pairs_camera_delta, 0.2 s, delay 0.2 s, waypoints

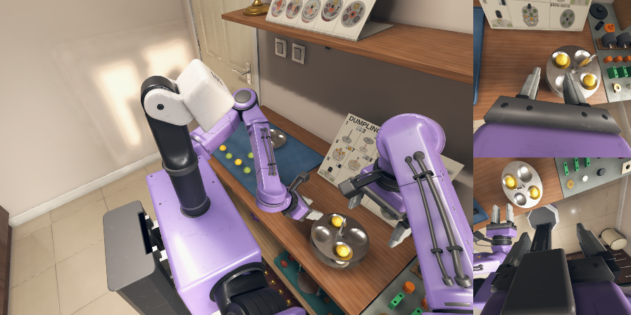R 285 129 518, 10 75 66, 43 56 -70, 94. L 247 168 811, 74 30 60, 35 59 -73, 46. Base. Camera 863, -10 -75 -66

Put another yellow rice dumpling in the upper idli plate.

R: position x=+0 y=+0 z=-1 | L: position x=-17 y=-81 z=+96 rotation rx=-1.4 ry=-14.8 rz=-12.4 grip=+3 | base forward=+0 left=+0 turn_left=+0.0
